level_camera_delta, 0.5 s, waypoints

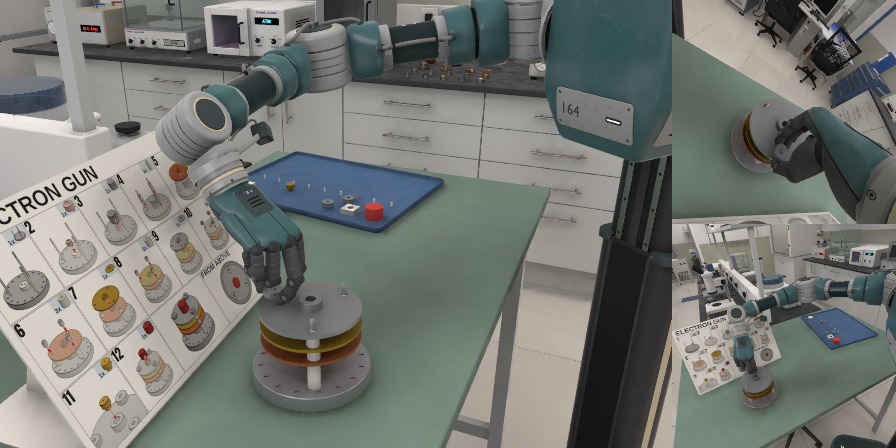R -80 405 705, 1 100 -1, 81 -1 -59, 20, tips 15 25 124, 24 60 126, 6 60 126, -10 40 66, -22 39 60. Base. Camera 523, 0 41 91, 100 1 0

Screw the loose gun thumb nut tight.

R498500501501588499481t502518496i498491497m499491496r500500497l501501497 B500500500
